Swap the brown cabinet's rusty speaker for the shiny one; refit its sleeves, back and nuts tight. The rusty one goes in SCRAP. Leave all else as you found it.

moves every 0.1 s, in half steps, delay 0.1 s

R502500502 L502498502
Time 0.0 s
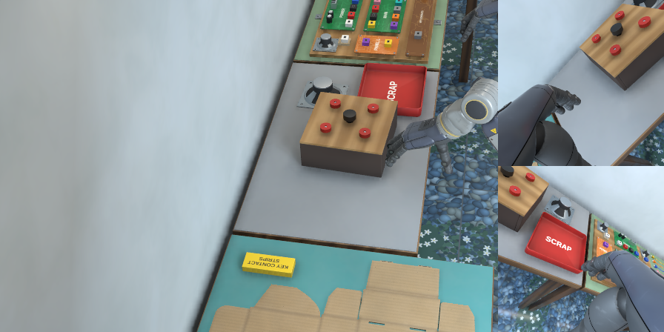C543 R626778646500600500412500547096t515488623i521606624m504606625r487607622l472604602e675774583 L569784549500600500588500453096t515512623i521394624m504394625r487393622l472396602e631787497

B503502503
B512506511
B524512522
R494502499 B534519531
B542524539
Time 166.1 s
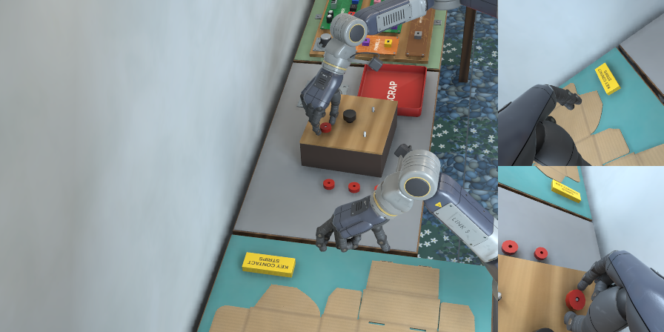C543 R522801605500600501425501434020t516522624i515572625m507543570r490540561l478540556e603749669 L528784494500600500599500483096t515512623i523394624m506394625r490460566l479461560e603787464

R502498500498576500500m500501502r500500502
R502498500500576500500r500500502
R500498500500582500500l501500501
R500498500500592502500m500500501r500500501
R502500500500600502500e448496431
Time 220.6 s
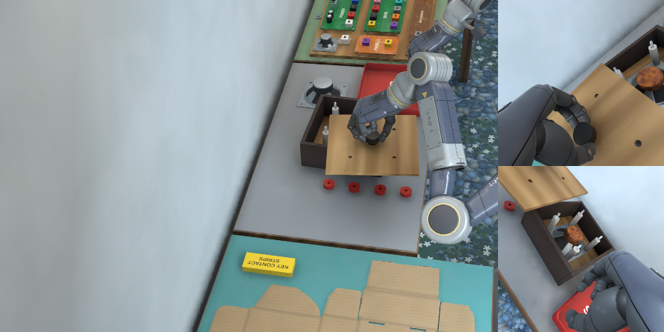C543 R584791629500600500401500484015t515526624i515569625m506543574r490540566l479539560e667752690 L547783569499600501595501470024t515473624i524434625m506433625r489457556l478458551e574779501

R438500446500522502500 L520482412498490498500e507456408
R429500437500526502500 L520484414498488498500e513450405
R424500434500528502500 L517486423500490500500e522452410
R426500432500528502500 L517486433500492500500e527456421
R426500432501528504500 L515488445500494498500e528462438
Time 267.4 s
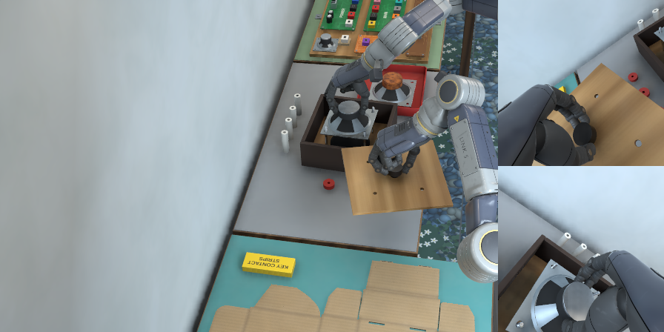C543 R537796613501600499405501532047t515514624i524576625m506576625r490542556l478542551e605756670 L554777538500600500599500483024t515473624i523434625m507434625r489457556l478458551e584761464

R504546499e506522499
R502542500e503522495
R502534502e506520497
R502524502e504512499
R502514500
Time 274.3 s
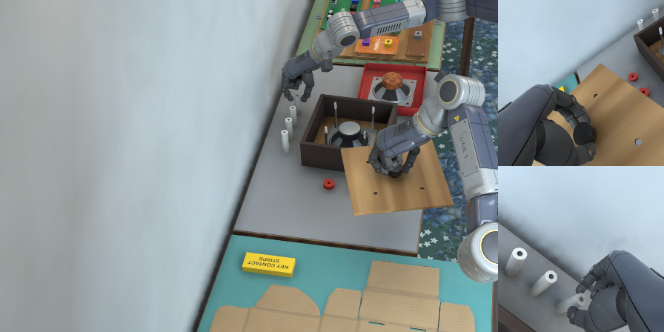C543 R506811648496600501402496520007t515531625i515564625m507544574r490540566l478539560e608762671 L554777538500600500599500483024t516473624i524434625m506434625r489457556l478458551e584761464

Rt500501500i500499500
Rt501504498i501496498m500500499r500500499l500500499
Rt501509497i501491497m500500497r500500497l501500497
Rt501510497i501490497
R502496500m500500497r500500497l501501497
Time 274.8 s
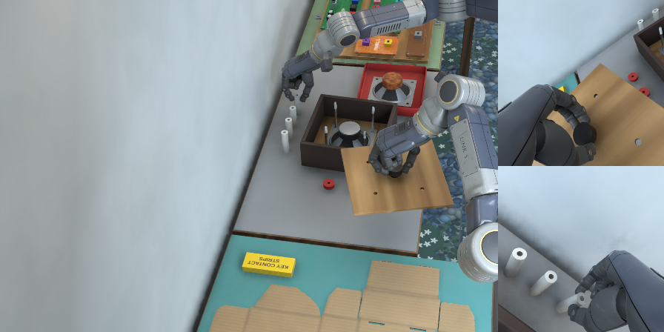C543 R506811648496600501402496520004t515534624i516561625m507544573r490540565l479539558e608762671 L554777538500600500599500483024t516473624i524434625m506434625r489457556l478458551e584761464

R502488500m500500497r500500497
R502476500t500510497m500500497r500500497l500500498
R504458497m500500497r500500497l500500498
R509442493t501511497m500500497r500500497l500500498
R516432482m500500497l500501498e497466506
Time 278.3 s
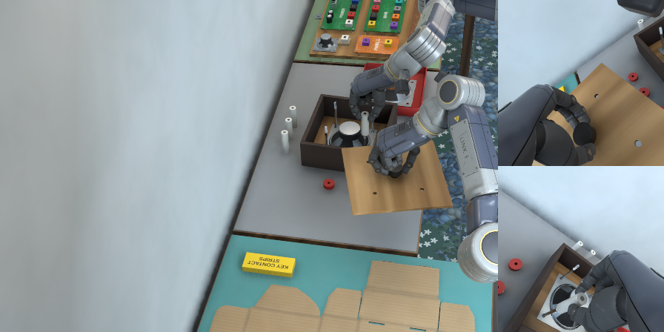C543 R545789597495600503405494532004t516534624i516561625m507544565r490542558l478541553e596751661 L554777538500600500599500483024t515473624i524434625m506434625r489457556l478458551e584761464

R502508500500500502500e500498500 Lt503478493i497512496
R502518500
R502530502
R502540502
R502546500
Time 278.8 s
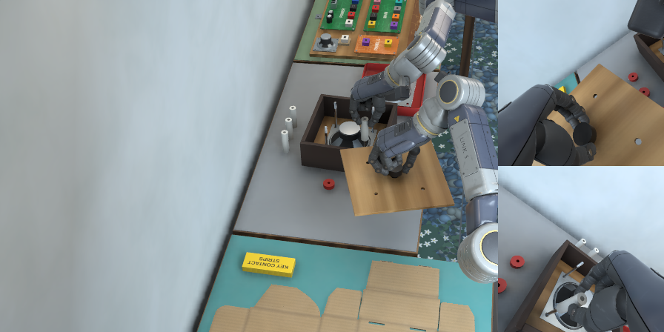C543 R545794596494600503405494532004t516534624i516561625m507544565r490542558l478541553e597752661 L554777538500600500599500483024t516473624i523434625m506434625r489457556l478458551e584761464

R502548500498500502500e506522501
R502544500
R502534502
R502524502
R502516500
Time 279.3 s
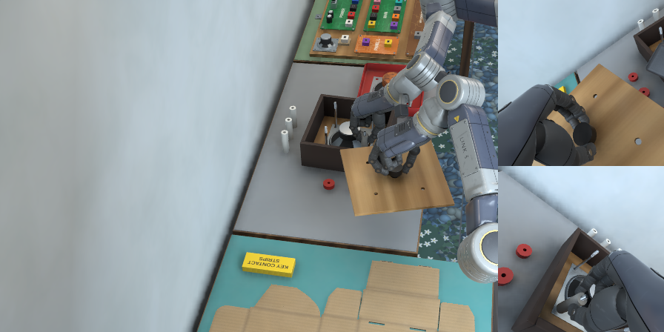C543 R545806596493600502405493532004t516534624i516561625m507544565r490542558l478541553e598758662 L554777538500600500599500483024t516473624i523434625m506434625r489457556l478458551e584761464

R502508500
hold
hold
Rt500505499i501495499
R502496502t500502500i500498500 Lt501478493i499512497
Rt500499500i500501500
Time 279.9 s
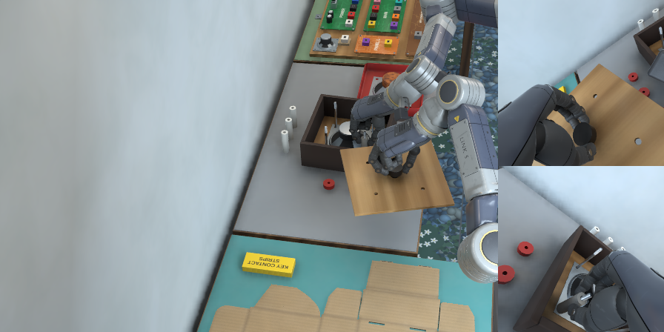C543 R545808596493600502405493532004t516534624i516561625m507544565r490542558l478541553e599760662 L554777538500600500599500483024t516473624i523434625m506434625r489457556l478458551e584761464

R502494500t500498500i500502500
R502486500t500497500i500503500
R502472500t500496500i499504500
R502450502t500494500i499504500m500500502r500498503l500500502e494470501
R499434504i500503500m500501504r500498504
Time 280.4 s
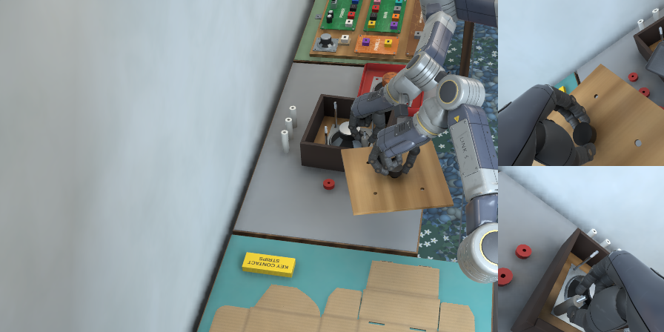C543 R545804597493600502405493532009t515530625i515565626m507544565r490542558l478541553e598758662 L554777538500600500599500483024t515473624i524434625m506434625r489457556l478458551e584761464

R476448528500496500500m500500504r500500502l501498503
R447474552500494498500m500500504r500500502l501498503
R431494566500492498500r500500502l500499504e524494529
R425506571500490500500m499500502e524496527
R425510573500490500500m499500502r500500502l500500502e519502520
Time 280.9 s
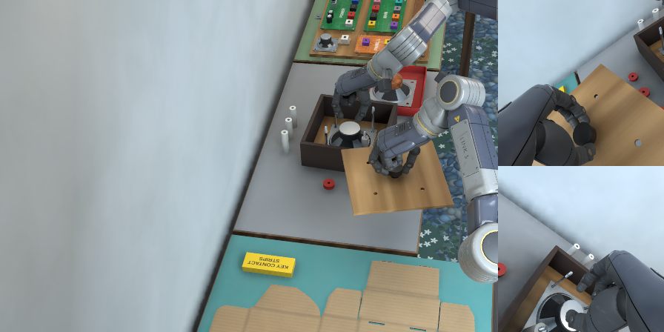C543 R534794606495600502404494528015t515526625i515568626m507544571r490541563l479539558e601752667 L554777538500600500599500483024t515473624i524434625m506434625r489457556l478458551e584761464

R425512573500490500500m500500502r500500502e514508512
R423512573498492500500m500500502r500500502e505506503
R425512573498492500500e497506496
R433510566500492500500m500500501e493506491
R443510554500492500500e488502488
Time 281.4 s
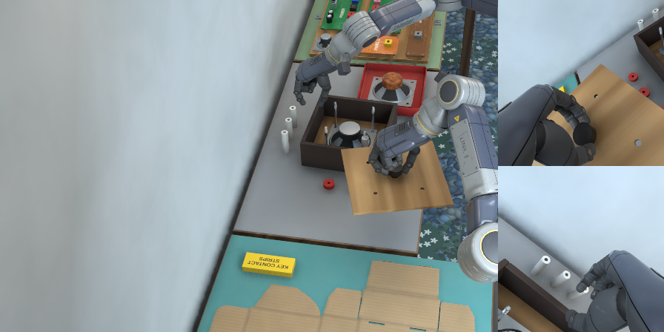C543 R513797626496600501402496519015t515526625i516568626m506544573r490541565l478539560e604753669 L554777538500600500599500483024t515473624i524434625m506434625r489457556l478458551e584761464

R461506538
R477502521500498502500
R491500509500498502500
hold
hold
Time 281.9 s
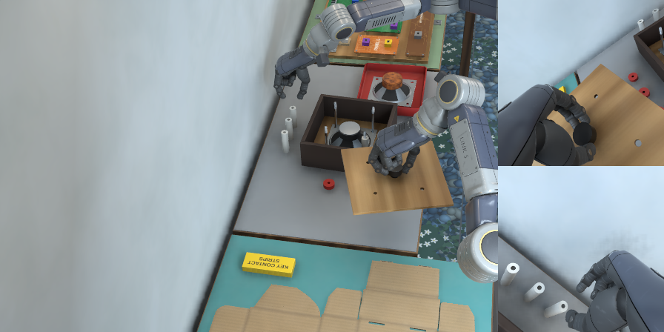C543 R503799636496600500401496515015t515526625i515568626m506544574r490541566l478539560e602753667 L554777538500600500599500483024t515473624i524434625m506434625r489457556l478458551e584761464

hold
R502506498
R502514498
R502526498
R501534496
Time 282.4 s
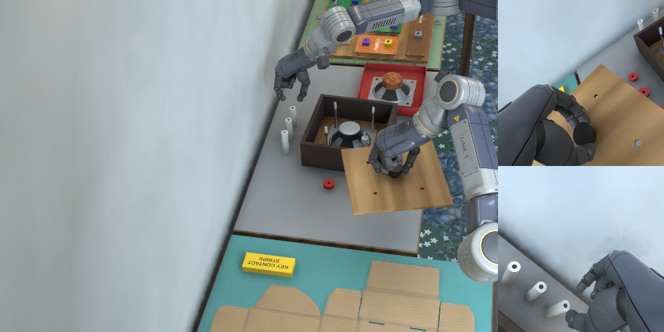C543 R502801636496600500401496515015t515526625i515568626m506544574r490541566l478539560e602754667 L554777538500600500599500483024t515473624i524434625m506434625r489457556l478458551e584761464

R503536495
R504532497
R502526500
R502516500
hold
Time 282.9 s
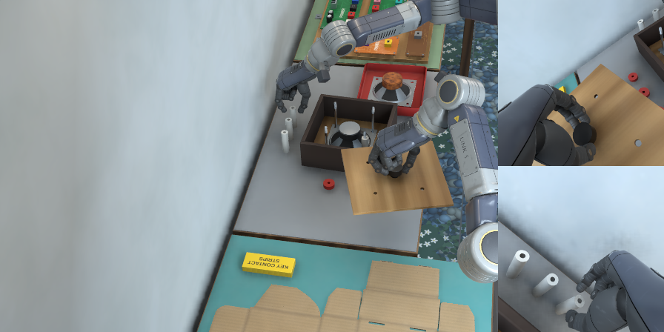C543 R502810635496600500401496515015t515526625i515568626m506544574r490541566l478539560e602759666 L554777538500600500599500483024t515473624i524434625m506434625r489457556l478458551e584761464

hold
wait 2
Rt500505500i500495500 Lt501478493m501509497
R502500500t500506500i500494500
Ri500494500
Rt500505500i500494500
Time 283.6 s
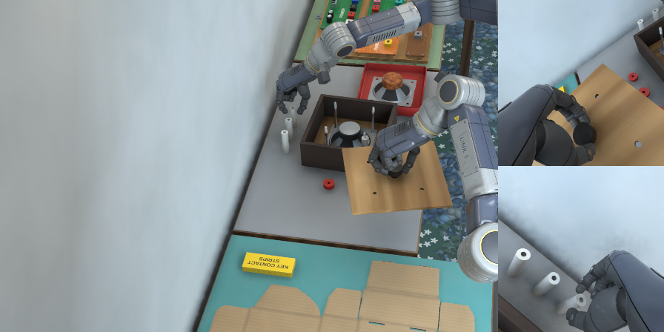C543 R503811635496600500401496515010t515529625i516564626m506544574r490541566l478539560e602760666 L554777538500600500599500483024t514473624i524434625m507433625r489457556l478458551e584761464

Rt500505500i501494500
Rt500501499i500498499
Rt500505498i501494498l501500499
Rt501509497i501490497m500500497r500500497l501501497
R502496500t501511497i501489497
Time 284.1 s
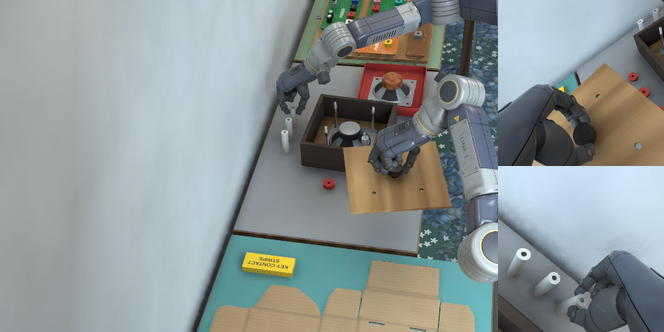C543 R503811635496600500401496515005t515532624i516560626m506544574r490541566l479539559e602760666 L554777538500600500599500483025t514473624i524434625m507433625r489457556l478458551e584761464

R502488500t501511497m500500497r500500497l501500497e496490499 Lt503478493i498513496m499510496
R502474500m500500497r500500497l500500498e494480501
R504454499t501508498i501493498m500500497l500500498
R506436499t501506499i501495499m500500497r500500497l500500498
R514424496i501495498m500500497r500501498l500501498
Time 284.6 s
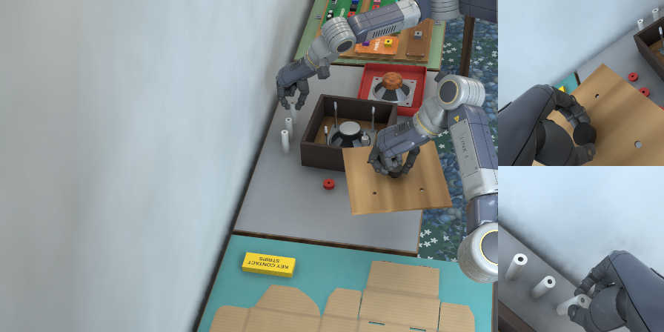C543 R503805635496600500401496515004t515533624i516559626m506544569r490541561l479540555e602756666 L554777538500600500599500483024t515473624i524434625m507433625r489457556l478458551e584761464

R527422492
R547430487500504500500m500500499l500501500e515464520
R566442481500508500500e522466525
R583462474500510498500t501508498i501493498e528476528
R595478471500510498500t501509497i501492497m500500499r500501499l500500499
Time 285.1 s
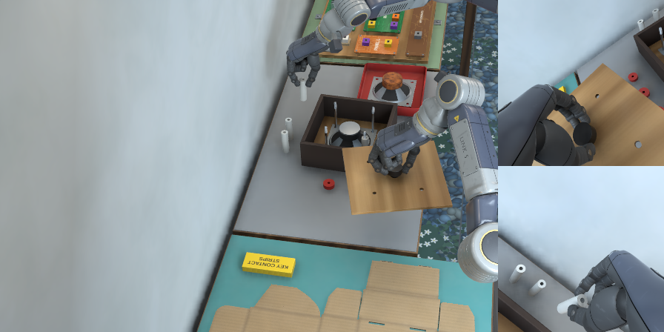C543 R512786632495600501402495518004t515533625i516559625m506544566r490541559l478541554e606747672 L554777538500600500599500483024t515473624i524434625m507433625r489457556l478458551e584761464

R597484470500510500500t500510497i501490497m500500498r500501498l500501498
R597488470500510500500t501511497i502489497m500500497 Lt504478493
R599490468500510498500i502488496r499501498e523494517
R597492468500510498500t501511496l500500499e518490514
R581502474500508498500e514496510
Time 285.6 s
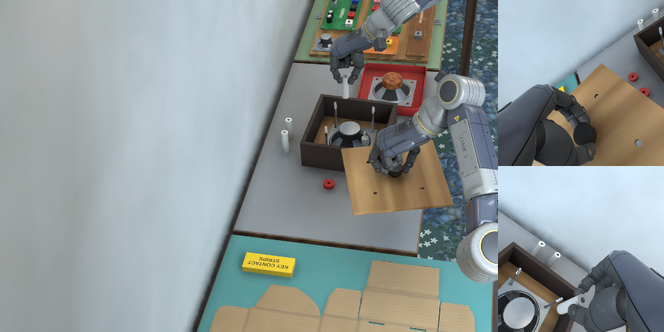C543 R539782624495600501404495527003t515533624i516559626m507545564r490543557l478542552e614745678 L554777539500600500599500483024t516473624i524434625m507434625r489457556l478458551e584761464

R562514479500506498500t501512496e507502505
R535520489e502512502
R514522496t501508498i501493498e500514498
Rt501507498i501494498
R502502500t501506499i501496499m500500501r500500501l501500501
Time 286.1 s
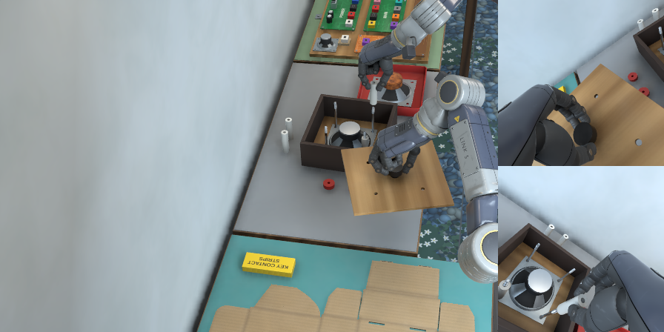C543 R552785619496600501405495532003t515533624i516558625m507545563r489543556l478542551e616746680 L554777538500600500599500483024t516473624i524434625m507434625r489457556l478458551e584761464

Rm500500502r500499502l501499502
Rm500500503
R502500500r500499502
R502502498
R502506498
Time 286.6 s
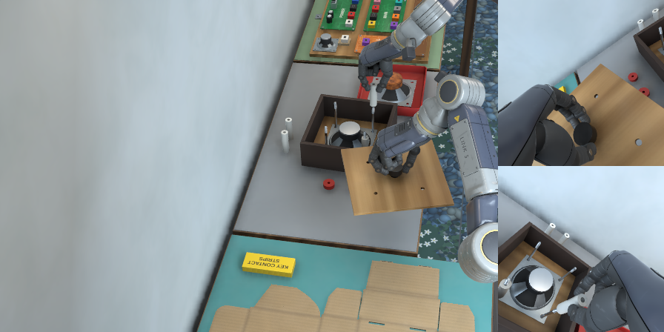C543 R552786619496600501405496532004t515533624i516559626m507544566r490542558l478541553e616746680 L554777538500600500599500483024t516473624i524434625m507434625r489457556l478458551e584761464

R502508498502500502500
R502510498
R502510500
R502510500
hold
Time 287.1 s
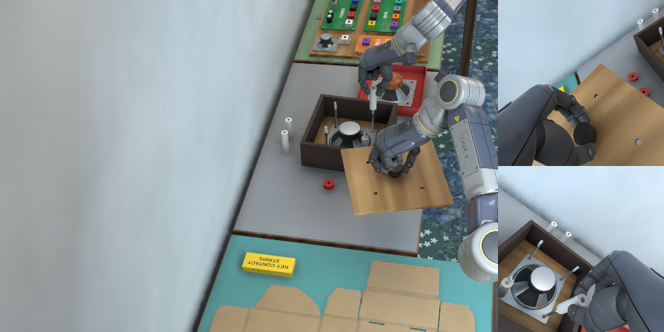C543 R552788619495600502405495532004t515533624i516559626m507544566r490542559l478541553e616748679 L554777538500600500599500483024t516473624i524434625m507434625r489457556l478458551e584761464

hold
hold
R502508500
R502518502 Lt501478493
R502530502
